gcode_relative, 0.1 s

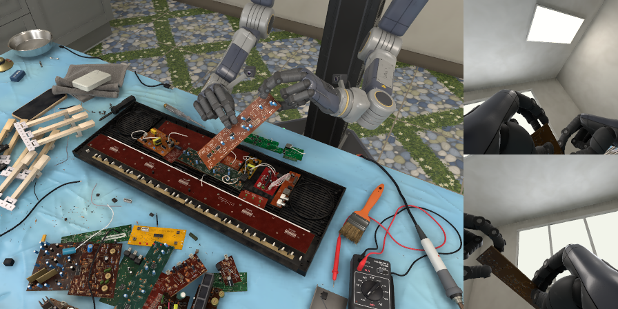R 628 -40 189, 61 78 -13, 46 -21 86, 0, tips 15 40 123, 23 53 125, 7 52 125, -10 42 56, -22 42 51. L 569 12 232, 59 -75 -32, -20 25 -95, 24, tips 15 -27 124, 24 -67 125, 6 -66 125, -10 -40 64, -22 -40 56. Camera 1122 254 693, -59 -35 -72, -51 86 0

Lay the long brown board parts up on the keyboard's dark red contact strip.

T1 G91 G1 X0.0 Y0.0 Z0.0 A0.0 B0.0 C0.0 S0.4
T2 G91 G1 X-0.2 Y0.3 Z0.3
T2 M100 (ring) 0.1 -1.1 1.3
